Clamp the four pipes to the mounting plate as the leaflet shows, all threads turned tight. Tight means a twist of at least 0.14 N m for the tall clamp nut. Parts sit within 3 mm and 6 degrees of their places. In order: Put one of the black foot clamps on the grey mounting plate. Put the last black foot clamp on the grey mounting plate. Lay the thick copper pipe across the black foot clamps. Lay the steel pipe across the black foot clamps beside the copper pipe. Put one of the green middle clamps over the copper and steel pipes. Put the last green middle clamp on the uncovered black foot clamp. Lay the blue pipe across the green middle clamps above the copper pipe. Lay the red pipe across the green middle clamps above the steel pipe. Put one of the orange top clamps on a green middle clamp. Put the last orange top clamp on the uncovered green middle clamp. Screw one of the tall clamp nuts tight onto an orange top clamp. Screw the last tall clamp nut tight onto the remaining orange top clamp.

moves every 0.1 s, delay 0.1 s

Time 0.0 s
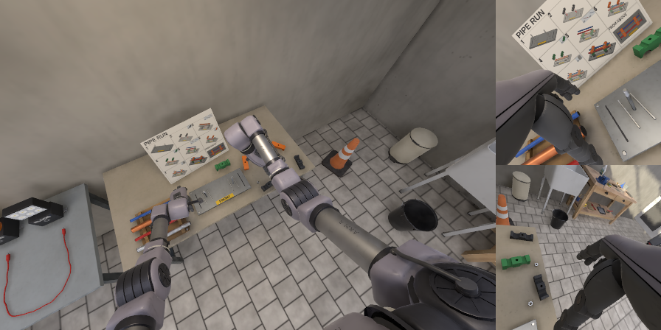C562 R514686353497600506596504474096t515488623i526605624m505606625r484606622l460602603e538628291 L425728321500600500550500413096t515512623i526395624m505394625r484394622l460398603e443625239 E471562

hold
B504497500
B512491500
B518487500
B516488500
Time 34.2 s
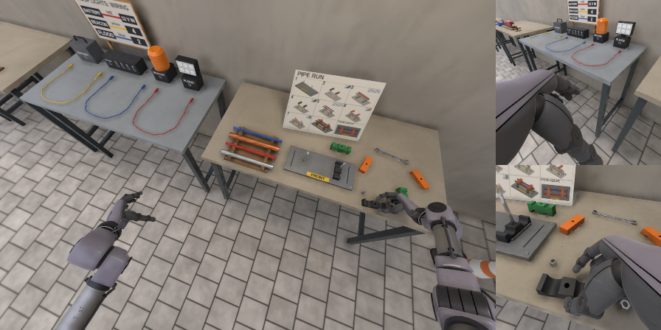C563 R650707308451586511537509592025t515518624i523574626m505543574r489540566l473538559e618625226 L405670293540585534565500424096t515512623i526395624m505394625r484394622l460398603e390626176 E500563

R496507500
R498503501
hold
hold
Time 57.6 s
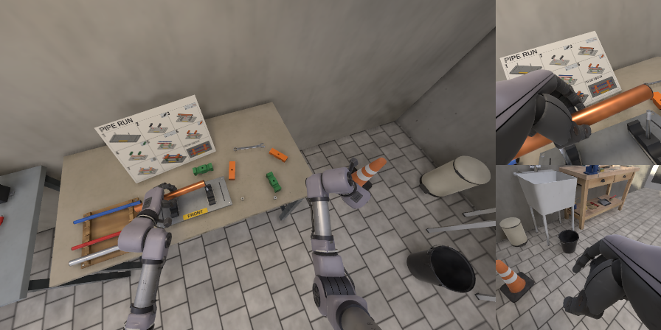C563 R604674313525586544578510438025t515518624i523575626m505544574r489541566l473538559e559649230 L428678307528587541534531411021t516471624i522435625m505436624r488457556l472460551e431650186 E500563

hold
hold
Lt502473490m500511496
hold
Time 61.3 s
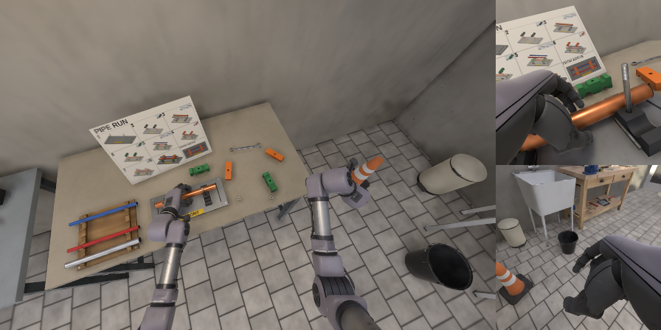C563 R604674313525586544578510438025t515518624i523575626m505544574r489541566l473538559e559649230 L434705316527588539530531410039t515480624i523426625m505426625r489460564l473462558e441653197 E500563

L500485500l500501501
L499473499
L498461496
L494455494500501500500
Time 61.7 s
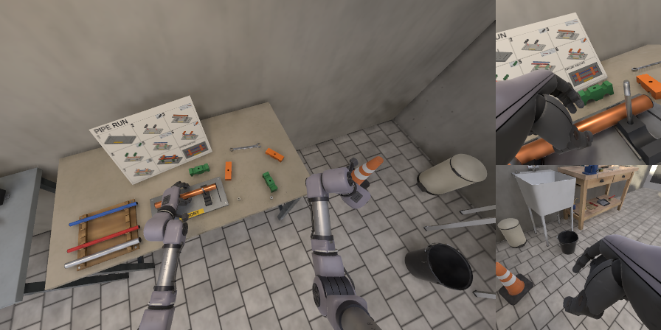C563 R604674313525586544578510438025t515518624i523575626m505544574r489541566l473538559e559649230 L433697316527588539530531410039t515480624i523426625m505426625r489460566l473463559e441653196 E500563

L490456493501503500500
L482462492502507500500
L472475491503512499500
L466482491503515499500
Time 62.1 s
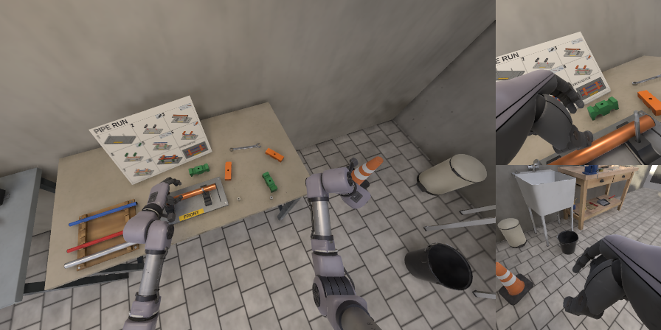C563 R604674313525586544578510438025t515518624i523575626m505544574r489541566l473538559e559649230 L426679312531587539522533408039t515481624i523426625m505426625r489460566l473463559e424649190 E500563

L466488492503515499500
L472490493503514499500
L476493494503511499500
L484495497502507499500
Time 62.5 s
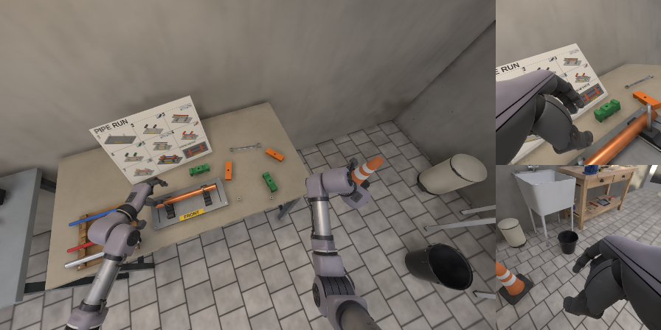C563 R604674313525586544578510438025t515518624i523575626m505544574r489541566l473538559e559649230 L416675309538585536505536407039t515481624i523426625m505426625r489460566l473463559e401639188 E500563

hold
hold
hold
L500500499
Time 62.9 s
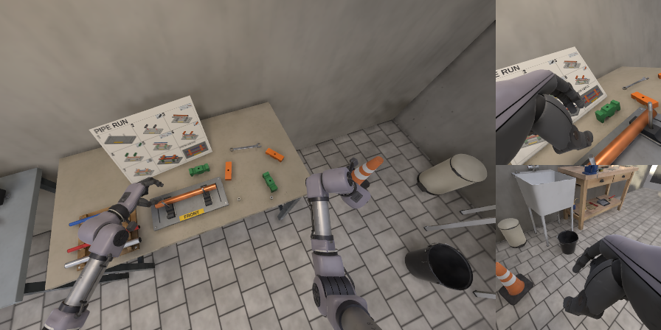C563 R604674313525586544578510438025t515518624i523575626m505544574r489541566l473538559e559649230 L413674308540585535502537407039t515481624i523426625m505426625r489460566l473463559e392632188 E500563

hold
L500500500
B498503504
B493512517
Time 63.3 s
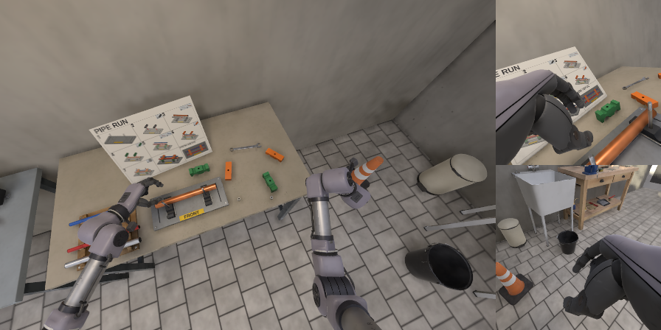C563 R604674313525586544578510438025t515518624i523575626m505544574r489541566l473538559e559649230 L413674309540585535502538407039t515481624i523426625m505426625r489460566l473463559e392632188 E500563

B485523534
B477534551
B471542563
B468546570
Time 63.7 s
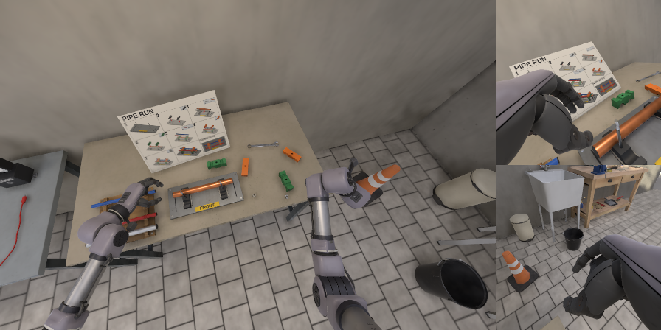C563 R604674313525586544577510438025t515518624i523575626m505544574r489541566l473538559e559649230 L413674308540585535502537407039t515481624i523426625m505426625r489460566l473463559e392632188 E500563

B468545570
B471541564
B477533551
B484523536
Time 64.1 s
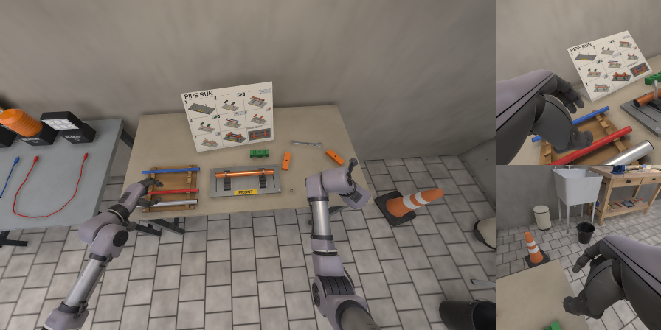C563 R604675312525587543577509437025t515518624i523575626m505544574r489541566l473538559e561649230 L413674308540585535502537407039t515481624i523426625m505426625r489460566l473463559e394632192 E500563

B492511518
hold
hold
hold
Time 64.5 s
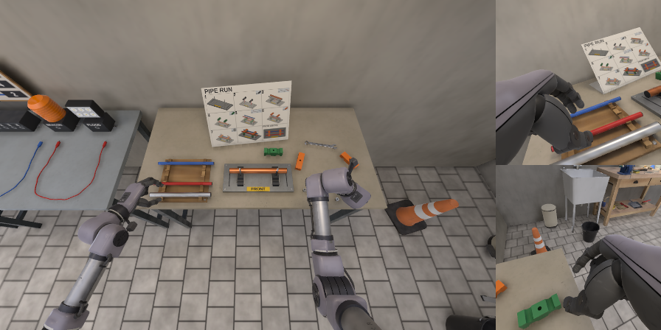C563 R604674313525586544577509437025t515518624i523575626m505544574r489541566l473538559e558649230 L413674308540585535502538407039t515481624i523426625m505426625r489460566l473463559e392632188 E500563

hold
hold
hold
L502508502i500501500m500501500
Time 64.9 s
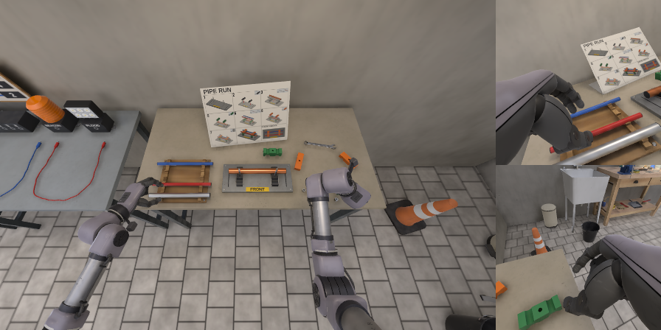C563 R604674313525586544578510438025t515518624i523575626m505544574r489541566l473538559e559649230 L413674308540585535502537407039t515481624i523426625m505426625r489460566l473463559e392632188 E500563

L505517504t500496500i500503500m500504500
L508527506t500494499m500503499
L510534508t499500500i500501500m500501500
L510536508500501500500t500501500
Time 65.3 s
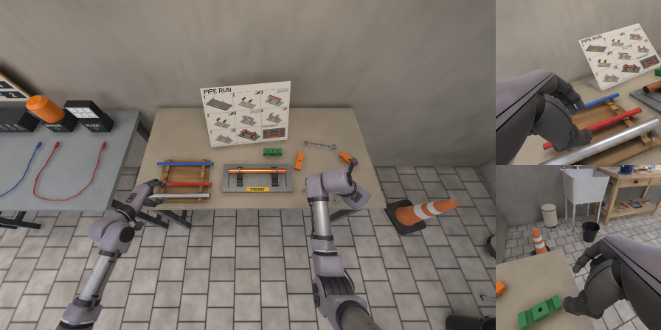C563 R604674313525586544577510438025t515518624i523575626m505544574r489541566l473538559e559649230 L415682310540585535502537407032t515476624i523429625m505429625r489460566l473463559e398637190 E500563

L510533507t501492499i500505499m500504499r500500499l500500499
L507528506t500500501i500501500m500501500r500500501l500500501
L506521504t500499500i500501500m500501500r500500501l500500501
L503512502t499503501i500498501m500498501
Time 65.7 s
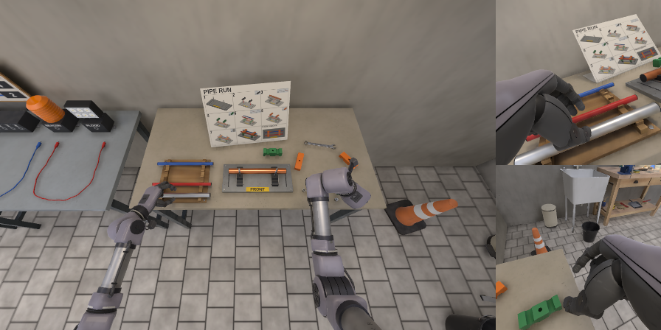C563 R604674313525586544577510438025t515518624i523575626m505544574r489541566l473538559e559649230 L419695313541584535501538407029t515475624i522431625m505431625r489460566l473463559e408644196 E500563

Li500499500
Lm500499500
hold
hold
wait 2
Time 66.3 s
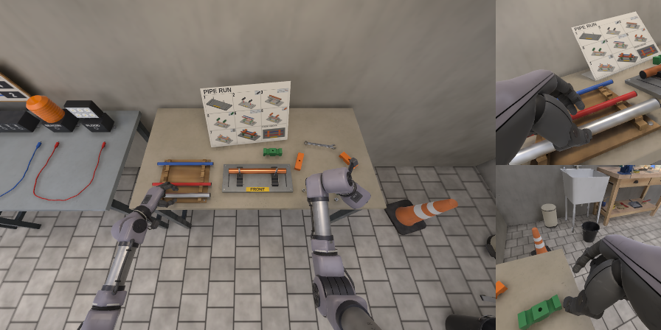C563 R604674313525586544578510438025t515518624i523575626m505544574r489541566l473538559e559649230 L419697313541585535501537407032t515477625i523430625m505429625r489460567l473463560e409645197 E500563

L500499500
hold
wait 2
L502508502
L504516504
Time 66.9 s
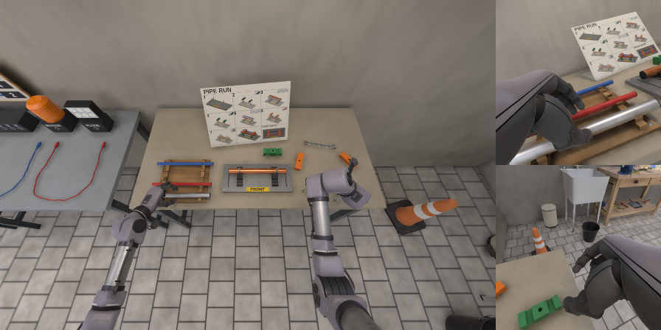C563 R604674313525586544577510438025t515518624i523575626m505544574r489541566l473538559e559649230 L419697313541585535501537407032t515477625i523430625m505429625r489460567l473463560e409645197 E500563

L506518505
L505515505
L503511503
L501507502
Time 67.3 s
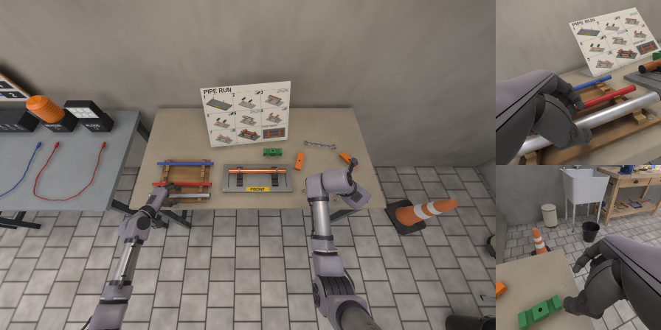C563 R604674313525586544577510438025t515518624i523575626m505544574r489541566l473538559e559649230 L421703315541585535501538407032t515477625i523430625m505429625r489460567l473463560e413646200 E500563

hold
hold
hold
Lt500495500i500503500m500503500
Lt500494500i500504500m500505500
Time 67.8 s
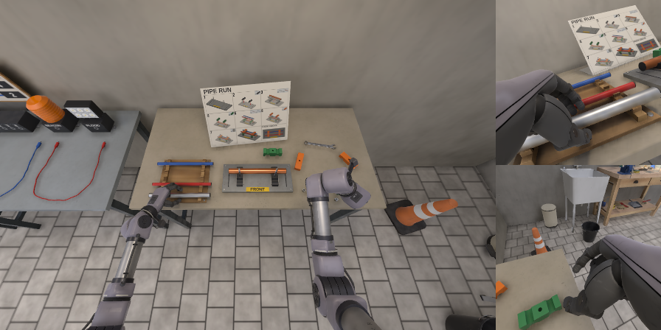C563 R604674313525586544578510438025t515518624i523575626m505544574r489541566l473538559e559649230 L422705316541585535501538407032t515477625i523430625m505429625r489460567l473463560e414647201 E500563

Lt500494500i500504500
Lt500495500i500504500m500505500
Lt500495500i500504500m500505500
Lt500497500i500504500m500501500
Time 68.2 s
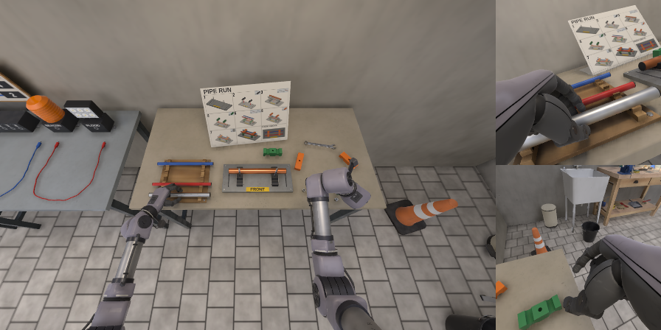C563 R604674313525586544578510438025t515518624i523575626m505544574r489541566l473538559e559649230 L422705316541585535501537407020t515470625i522435625m505435625r489460567l473463560e414647201 E500563

Lt501495498i500502499m500502499r500500499
Lt502484495i500506498m500507497r500500497l500500498
Lt503475490i499511496m500512495l500500497
Lt503473489i499513496m500513494r500500497
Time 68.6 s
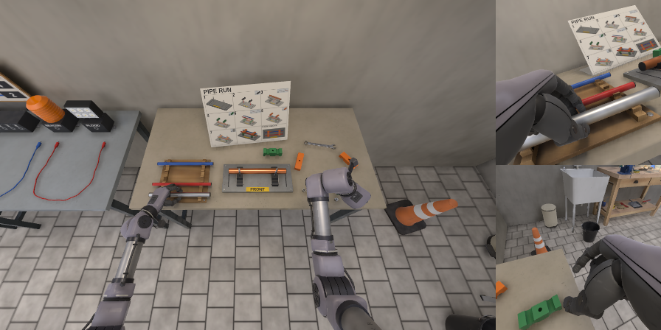C563 R604674313525586544578510438025t515518624i523575626m505544574r489541566l473538559e559649230 L422705316541585535501537407017t515468624i522436625m505436625r489460565l473463559e414647201 E500563

L500495500t503474490r500500497l500500497
L500485500t503475490m500513494r500500497
L500472500r500500497l500500498
L500458501m500513495r500500497l500500498
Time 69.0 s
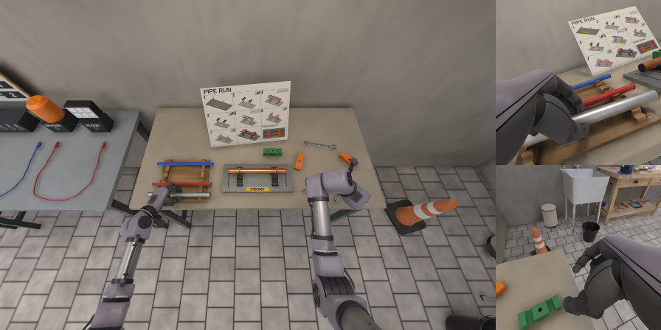C563 R604674313525586544578510438025t515518624i523575626m505544574r489541566l473538559e559649230 L422701315541585534501537407015t514467624i522437625m505436625r489460561l473463555e413646199 E500563

L502452501
L507452502r500499497l500499498
L516461504
L526475507
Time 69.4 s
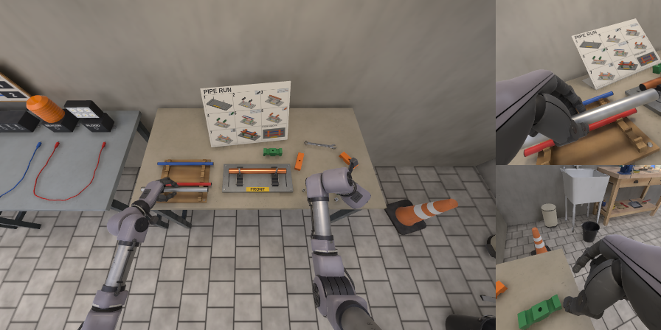C563 R604674312525586544578510438025t515518624i523575626m505544574r489541566l473538559e559649230 L423683316540585535501537407015t514467624i522437625m505437625r488459557l473462553e411645196 E500563

L531485508r500499499l500499499
L529492508
L520496505
L509498503r500499500l500499499
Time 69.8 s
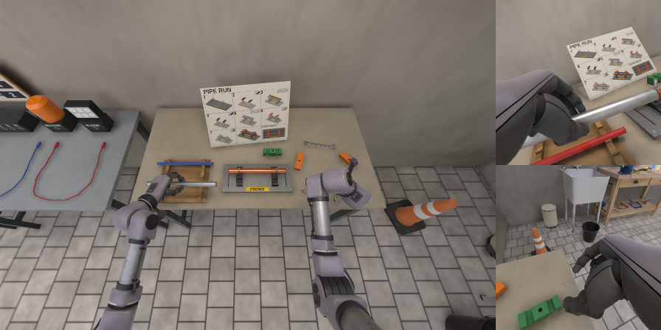C563 R604674313525586544577510438025t515518624i523575626m505544574r489541566l473538559e559649230 L435677319540585535501537407015t514467624i522437625m505437625r488458556l473461552e423650199 E500563

L502499500
hold
hold
B500497500
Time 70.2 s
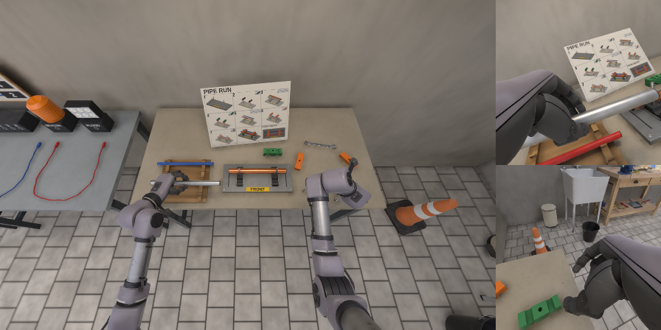C563 R604674313525586544577510438025t515518624i523575626m505544574r489541566l473538559e559649230 L436677319541585535501537407015t514467624i522437625m505437625r488457556l472460551e423650199 E500563

B501488500
B503476500
L503500501 B505463500
B506452500
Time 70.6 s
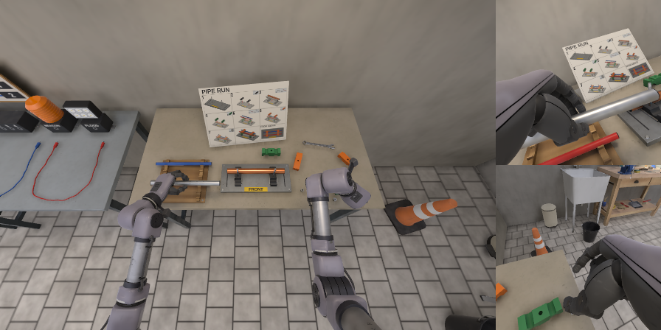C563 R604674312525586544577510437025t515518624i523575626m505544574r489541566l473538559e561649230 L436677319541585535501537407015t514467624i522437625m505437625r488457556l472460551e426650200 E500563

B506443500
B507436501
B507433501
B508433501
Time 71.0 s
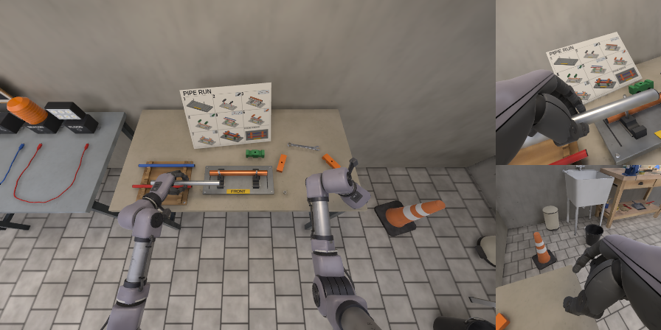C563 R604674312525586544577509437025t515518624i523575626m505544574r489541566l473538559e562649230 L436677319541585534501537407015t514467624i522437625m505437625r488457556l472460551e427650200 E500563

B507436500
B507441500
B506448500
B505456501
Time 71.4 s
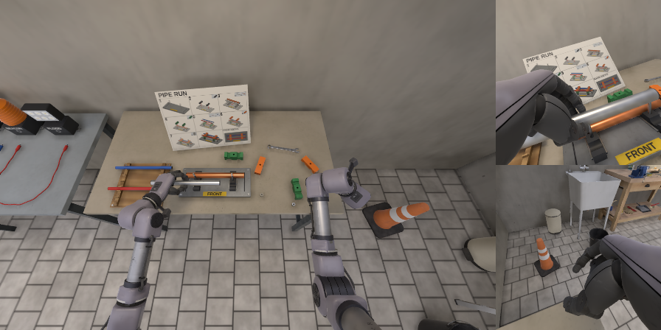C563 R604674312525586544578510438025t515518624i523575626m505544574r489541566l473538559e561649230 L436677319541585535501537407015t514467624i522437625m505437625r488457556l472460551e426650200 E500563

B503468501
B502481500
hold
hold
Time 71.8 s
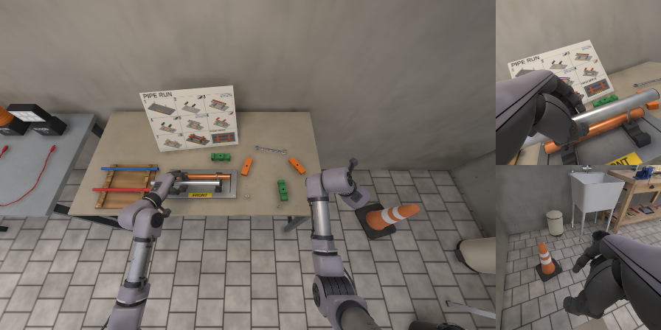C563 R604674313525586544578509438025t515518624i523575626m505544574r489541566l473538559e559649230 L437677319541585535501537407015t514467624i522437625m505437625r488457556l472460551e423650199 E500563

hold
hold
hold
hold
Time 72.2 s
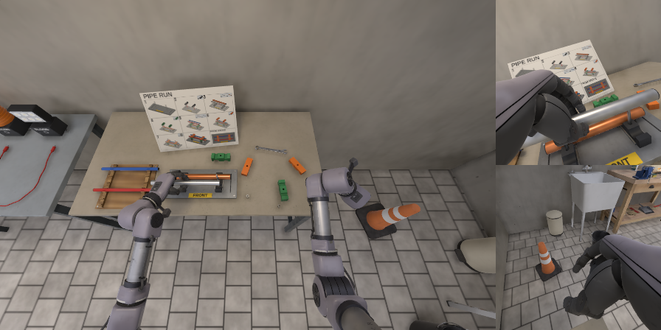C563 R604674312525586544577510438025t515518624i523575626m505544574r489541566l473538559e559649230 L436677319541585535501537407015t514467624i522437625m505437625r488457556l472460551e423650200 E500563

hold
L506503505500500499500
L512507510500501498500
L517514514500501497500
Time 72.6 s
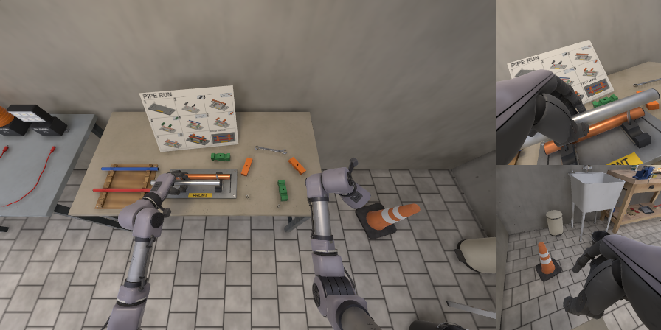C563 R604674312525586544577510438025t515518624i523575626m505544574r489541566l473538559e559649230 L437677320541584535501537407015t514467624i522437625m505437625r488457556l472460551e424650200 E500563

L518521515500501497500
L513530511500501498500
L507537506
L501538501
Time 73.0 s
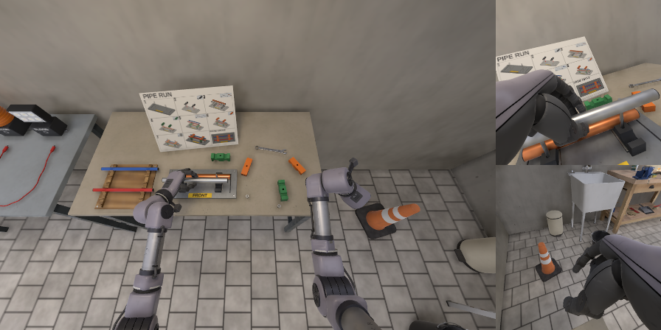C563 R604674313525586544578510438025t515518624i523575626m505544574r489541566l473538559e559649230 L444688326545583534501537407015t514467624i522437625m505437625r488457556l472460551e432652207 E500563

L500535499
L500527500
L500521500
L500514500
